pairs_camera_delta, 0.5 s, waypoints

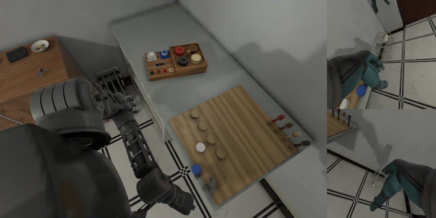R 342 646 322, 0 44 90, 95 -28 14, 96, tips 15 -12 123, 21 106 124, 4 106 125, -13 107 122. L 59 360 566, 1 44 90, -89 -40 21, 36, tips 15 -21 124, 24 -72 125, 6 -72 125, -10 -40 67. Base. Head 72 64. Camera 1501, 0 -44 -90

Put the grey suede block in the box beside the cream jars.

R: position x=+0 y=+0 z=+0 thumb thumb_x=+0 thumb_y=+0 thumb_z=+0 index index_x=+0 index_y=+0 index_z=+0 middle middle_x=+0 middle_y=+0 middle_z=+0 ring ring_x=+0 ring_y=+0 ring_z=+0 | L: position x=-5 y=+4 z=-2 rotation rx=+0.4 ry=+14.8 rz=+30.6 grip=+1 thumb thumb_x=+0 thumb_y=+1 thumb_z=+0 index index_x=+0 index_y=+0 index_z=+0 middle middle_x=+0 middle_y=+0 middle_z=+0 ring ring_x=+0 ring_y=+0 ring_z=+0 | base forward=+0 left=+0 turn_left=+0.0 | head pan=-0.1 tilt=+0.0
